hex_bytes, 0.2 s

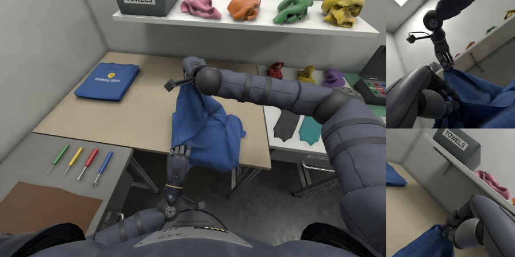R -23 363 504, -14 87 48, -23 -50 84, 0, tips 15 39 125, 21 49 125, 3 45 125, -13 47 121, -28 49 110. L -21 526 280, 19 34 92, -8 94 -33, 0, tips 15 -38 125, 22 -52 126, 2 -49 126, -13 -47 121, -28 -49 109. Base. Head 0 54. Camera 596, 0 81 58, 100 0 0

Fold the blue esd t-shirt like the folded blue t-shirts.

85682F61D6F08377A3FFF8008008008008008008008008008008008008008008008328D37F188C7BE7DEFFF800800800800800800800800800800800800800800800800800800800800
